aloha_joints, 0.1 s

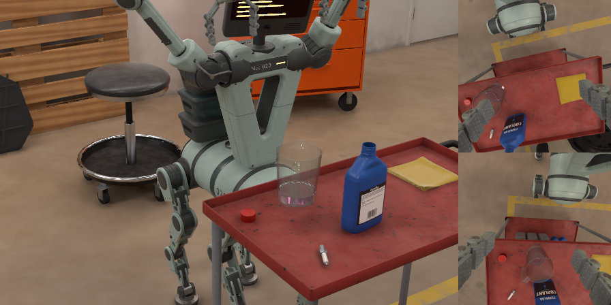R joints 5 139 34 93 -25 112 -140, 329 -267 1206, -4 10 -99, 13 99 10, 107. L joints 159 14 -116 72 154 -109 53, 405 40 1229, 0 0 -100, 0 100 0, 116. Torso joints 267. Camera 1963 -1329 1787, -76 49 -42, 54 84 1
[2.782, 0.252, -2.025, 1.254, 2.679, -1.911, 0.919, 1.00, 0.095, 2.431, 0.592, 1.623, -0.443, 1.962, -2.444, 0.92, 0.267]

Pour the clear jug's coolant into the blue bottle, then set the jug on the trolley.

[2.782, 0.251, -2.025, 1.252, 2.679, -1.913, 0.919, 1.00, 0.059, 2.349, 0.505, 1.644, -0.406, 1.868, -2.317, 0.58, 0.266]
